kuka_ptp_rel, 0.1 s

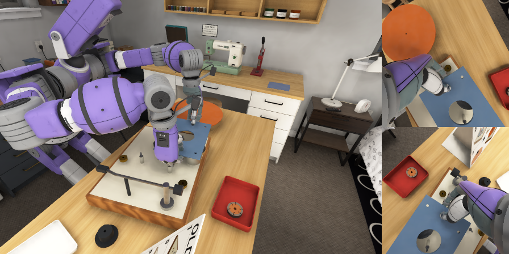R joints 135 45 -92 75 99 -93 121, 608 -219 1022, 7 67 -74, 6 -74 -67, 7, tips 15 35 124, 21 58 126, 4 55 125, -13 56 122. L joints 133 11 -88 64 97 -92 143, 609 -45 1022, 6 -67 -74, -7 -74 67, 6, tips 15 -37 124, 21 -61 125, 4 -55 126, -12 -57 122. Torso joints 358. Base. Camera 741 -649 1423, -19 80 -56, 97 25 3

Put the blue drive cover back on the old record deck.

R: PTP_REL {A1 1.28, A2 3.29, A3 -0.47, A4 6.02, A5 0.84, A6 -0.02, A7 2.76}
R: GRIP(0.0)
L: PTP_REL {A1 1.25, A2 2.17, A3 -0.71, A4 6.51, A5 1.37, A6 0.69, A7 4.39}
L: GRIP(0.0)
L: SET_ring({ring_x -0.4, ring_y -1.3, ring_z 0.5})
SET_torso({t1 -1.7})
